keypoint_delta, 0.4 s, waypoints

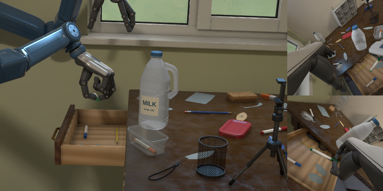R -153 562 1738, -2 100 -9, 99 3 11, 0, tips 24 52 154, 26 80 156, 9 64 90, -14 60 80, -31 59 73. L -127 311 1974, 0 100 0, -99 0 13, 136, tips 21 15 175, 30 -148 177, 6 -149 178, -18 -150 173, -40 -147 146. Camera 1442, 1 29 96, 100 -4 0

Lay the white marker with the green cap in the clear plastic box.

R534459380521495464519494472t501505498i501496498m500500500r500500500l501500501 L500500499500500501500500501
